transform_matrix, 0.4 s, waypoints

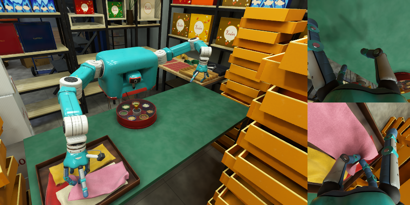R 658 -556 83, 27 -22 -94, 4 -97 24, 0, tips 0 -4 121, 81 0 120, 0 9 121, -76 0 122. L 383 409 157, 0 0 -100, 100 0 0, 58, tips 0 15 123, 96 0 108, 0 -56 123, -97 0 108. Base. Camera 1097 -560 648, -68 52 -52, 59 81 4
right matrix: 0.963 0.042 0.266 0.658 0.103 -0.970 -0.219 -0.556 0.249 0.239 -0.939 0.083; gripper: 0.000; thumb: 0.000 -0.004 0.121; index: 0.081 0.000 0.120; middle: 0.000 0.009 0.121; ring: -0.076 0.000 0.122
left matrix: 0.005 1.000 -0.005 0.383 1.000 -0.005 0.002 0.409 0.002 -0.005 -1.000 0.157; gripper: 0.058; thumb: 0.000 0.015 0.123; index: 0.096 0.000 0.108; middle: 0.000 -0.056 0.123; ring: -0.097 0.000 0.108
base: 0.000 0.000 0.000

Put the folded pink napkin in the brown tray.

right matrix: 0.962 0.041 0.270 0.658 0.105 -0.968 -0.228 -0.588 0.252 0.248 -0.936 0.059; thumb: 0.000 0.005 0.116; index: 0.084 0.000 0.118; middle: 0.000 -0.005 0.113; ring: -0.077 0.000 0.121
left matrix: 0.014 1.000 -0.007 0.383 1.000 -0.014 0.002 0.409 0.002 -0.007 -1.000 0.156; index: 0.097 0.000 0.107; ring: -0.097 0.000 0.107
